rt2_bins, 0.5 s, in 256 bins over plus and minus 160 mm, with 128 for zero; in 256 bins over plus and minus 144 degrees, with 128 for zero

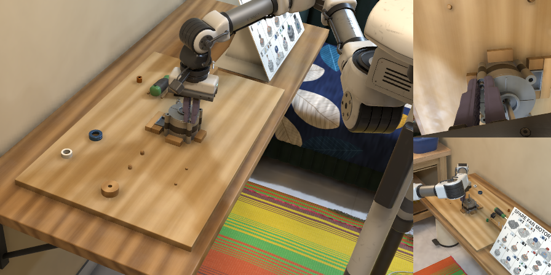R 635 91 98, 0 0 -100, 92 39 0, 8. Base. Camera -33 1008 898, 44 -66 -60, -79 -61 9

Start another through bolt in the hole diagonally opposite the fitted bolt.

0 128 128 128 128 128 110 255 128 128 128
